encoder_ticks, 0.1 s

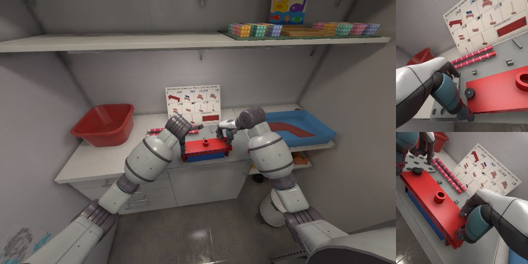R joints 27 26 -7 113 36 -90 -4, 638 -238 993, -1 0 -100, 91 41 -1, 39, tips 21 28 153, 30 88 155, 6 88 154. L joints 43 17 -44 112 4 -108 61, 639 27 995, -1 1 -100, -95 -32 0, 76, tips 21 7 153, 21 -127 154, 9 -54 93. Torso joints 564. Base. Head -8 42. Camera 117 -12 1551, 73 -10 -67, -14 -99 0
2358,2340,1965,3336,2463,1029,2008,39,21,28,153,30,88,155,6,88,154,2538,2242,1547,3319,2096,821,2737,76,21,7,153,21,-127,154,9,-54,93,564,0,0,2048,1958,2527

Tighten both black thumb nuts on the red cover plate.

2353,2344,1970,3341,2467,1028,2007,39,21,29,153,30,87,155,6,88,154,2537,2250,1547,3325,2114,842,2712,62,21,-4,153,21,-116,155,9,-54,93,564,0,0,2048,1958,2527
